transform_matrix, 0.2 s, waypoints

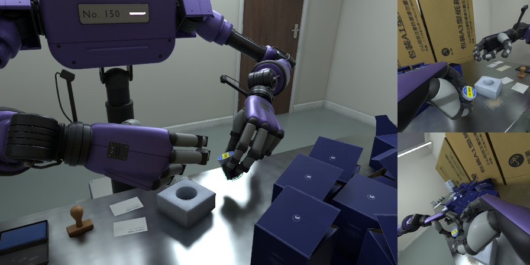R 739 21 976, -55 75 -37, 81 59 -2, 88, tips 26 24 218, 42 139 219, 11 139 219, -17 71 116, -37 68 104. L 707 206 851, 14 -54 -83, -93 21 -29, 49, tips 27 -42 217, 42 -117 219, 11 -117 219, -17 -75 98, -39 -73 89. Camera 1380 -228 1305, -83 39 -41, 43 90 0
right matrix: -0.205 0.810 -0.549 0.739 0.313 0.585 0.748 0.021 0.927 -0.018 -0.374 0.976; gripper: 0.088; thumb: 0.026 0.024 0.218; index: 0.042 0.139 0.219; middle: 0.011 0.139 0.219; ring: -0.017 0.071 0.116; little: -0.037 0.068 0.104
left matrix: -0.335 -0.932 0.136 0.707 -0.812 0.213 -0.543 0.206 0.478 -0.293 -0.828 0.851; gripper: 0.049; thumb: 0.027 -0.042 0.217; index: 0.042 -0.117 0.219; middle: 0.011 -0.117 0.219; ring: -0.017 -0.075 0.098; little: -0.039 -0.073 0.089

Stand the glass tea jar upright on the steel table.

right matrix: -0.184 0.805 -0.564 0.738 0.248 0.593 0.766 0.036 0.951 0.001 -0.309 0.971; gripper: 0.089; thumb: 0.027 0.024 0.218
left matrix: -0.217 -0.968 0.128 0.705 -0.791 0.098 -0.603 0.205 0.571 -0.232 -0.787 0.850; gripper: 0.034; thumb: 0.028 -0.067 0.211; index: 0.040 -0.105 0.216; middle: 0.010 -0.104 0.214; ring: -0.018 -0.076 0.098; little: -0.038 -0.073 0.089
